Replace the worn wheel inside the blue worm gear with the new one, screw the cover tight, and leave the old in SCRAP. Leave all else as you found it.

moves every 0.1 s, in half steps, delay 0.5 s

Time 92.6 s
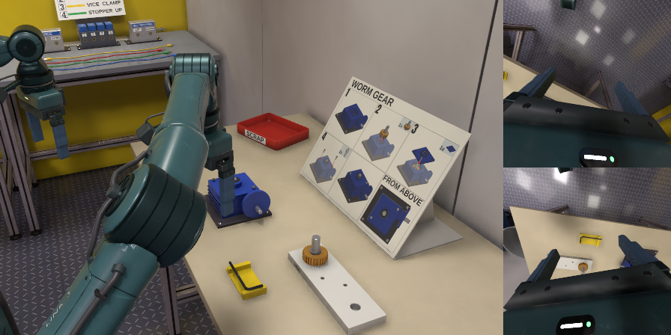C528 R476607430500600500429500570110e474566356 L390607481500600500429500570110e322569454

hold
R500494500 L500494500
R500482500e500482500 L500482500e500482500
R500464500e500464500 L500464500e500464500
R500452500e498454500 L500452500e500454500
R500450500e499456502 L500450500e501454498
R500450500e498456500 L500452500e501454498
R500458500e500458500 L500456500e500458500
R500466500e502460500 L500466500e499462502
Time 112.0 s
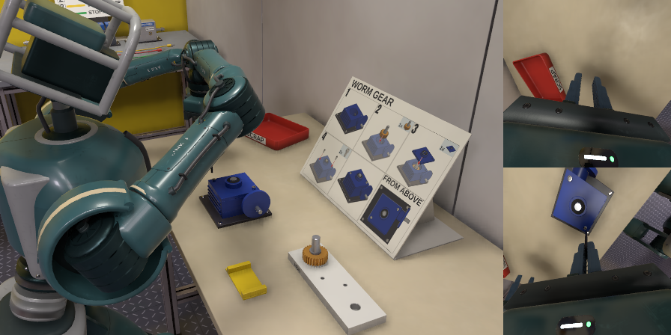C528 R467624520500600500459500409004e489572448 L469633577527595512407529478022e383603572

hold
R500504500500502500500 L500500500
R499506502
R497510503
R498510500
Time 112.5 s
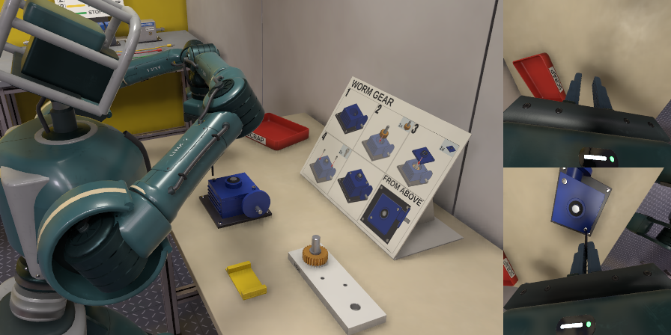C528 R468627520500600499445499416004e488573448 L469633577527595512407529477022e383603572

R498510500
R498508500
R500508500
R500508500500494502500
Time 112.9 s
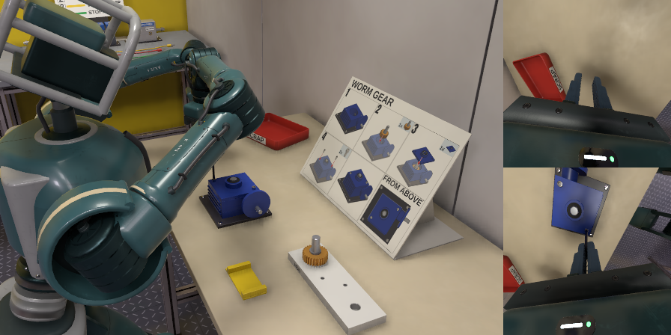C528 R468628520500600500440500420004e488573449 L469633577527595512407529478022e383603572

R501508498500470502500
R501508496500442500500
R501508496500410500500
R501506496498388500500
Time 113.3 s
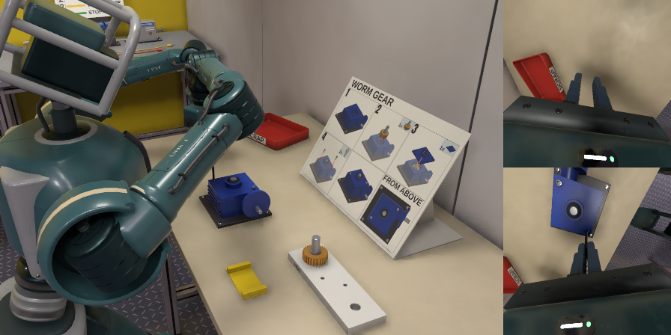C528 R468629521500600499440500420004e488573449 L469633577527595513407529478022e383603572

R503506495498380500500
R503506495500378500500
R505506497500378500500
R505506497500376500500
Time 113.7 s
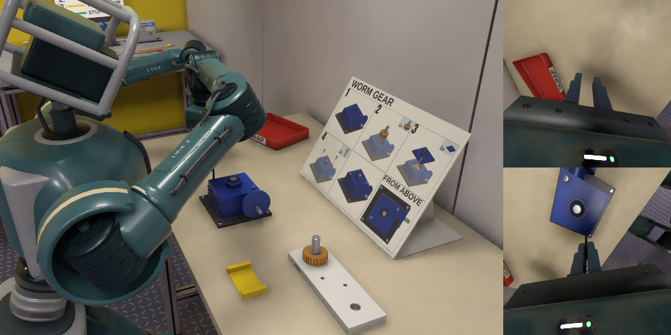C528 R468629520500600500452500412004e490574448 L469633577527595513407529478022e383603572

R506506499500376500500
R506506500500378500500
R507506502500378500500
R507506502500378500500
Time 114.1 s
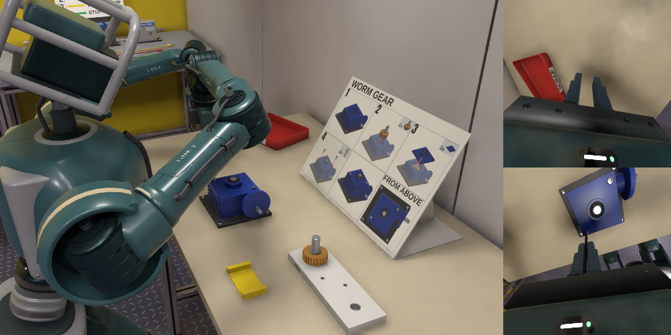C528 R468629519500600500539500408004e492578448 L469633577527595512407529477022e383603572

R505506505500378502500
R505506505500376502500
R503506505500376502500
R501506506502376500500
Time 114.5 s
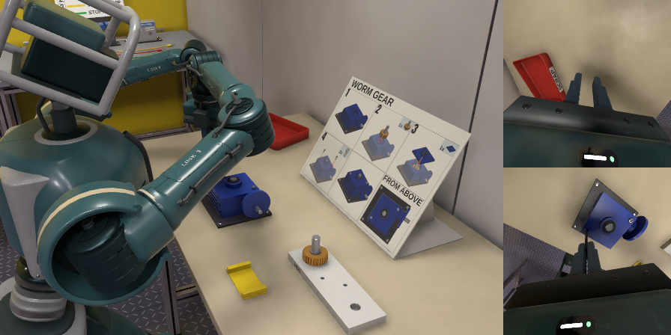C528 R469629518500600499596500473004e494581448 L469633577527595513407529478022e383603572

R500506508500378500500
R500506508500378502500
R498506507500378502500e497494503
R497506505500378502500
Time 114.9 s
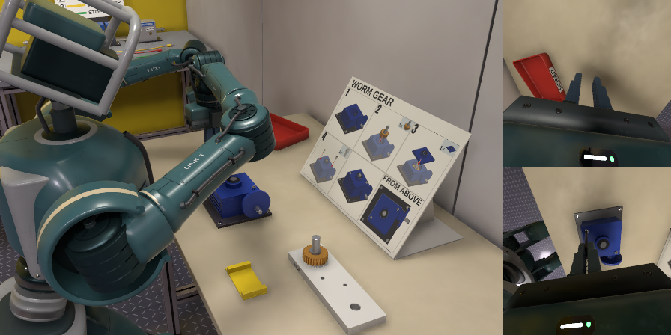C528 R471629519500600499582501558004e494584449 L469633577527595513407529478022e383603572

R495506505500376500500
R495506505498378500500
R495506503498378500500
R494506501500386502500
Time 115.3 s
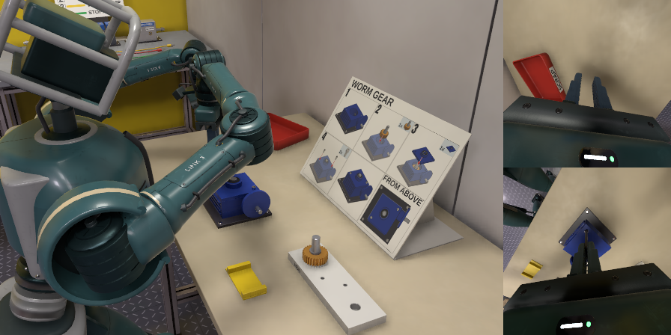C528 R471629520500600499506501600004e494586450 L469633577527595513407529477022e383603572

R496506501500426500500
R498506500500470500500
hold
hold
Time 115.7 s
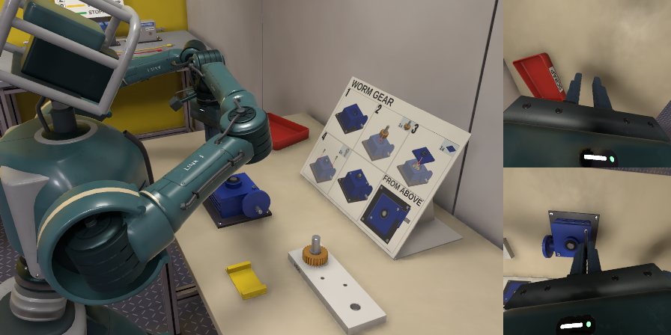C528 R470629521500600500426500568004e493586451 L469633577527595513407529478022e383603572

R500496500
R500488500500508500500e495478497
R500480500500546500500e491464496
R500476500500588500500e489464497
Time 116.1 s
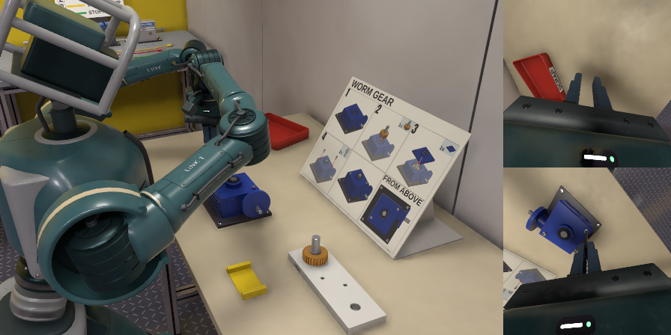C528 R470629521500600500402500520004e493587451 L469633577527595513407529477022e383603572

R500476500500608500500e491474496
R500476500500612500500
R500478500500614500500
R504480499502612500500
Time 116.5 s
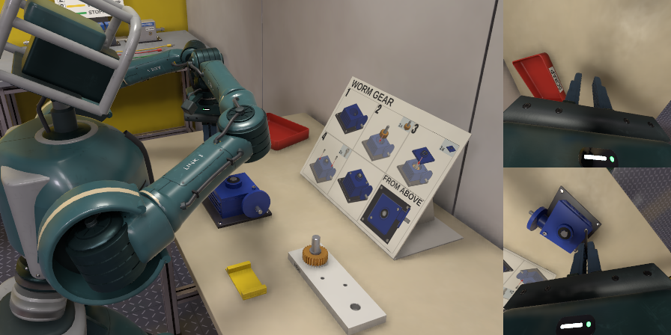C528 R470628521500600500403500525004e492585451 L469633578527596512407529477022e383603572

R511484495502612500500
R516488492500612500500
R524492490500614500500
R530496488500612500500
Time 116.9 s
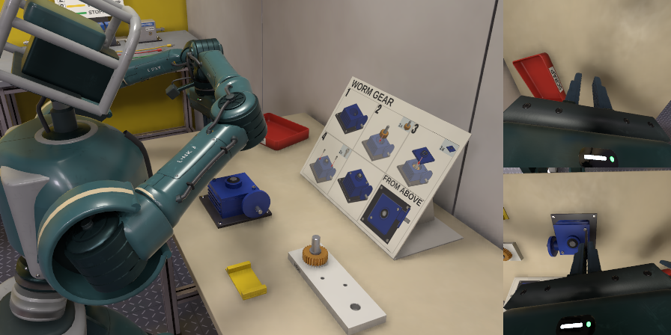C528 R470623521500600499450501586004e490579450 L469633577527595512407529477022e383603572

R534498487500612500500
R536500487500612500500
R533500485500614500500
R533498485501612498500
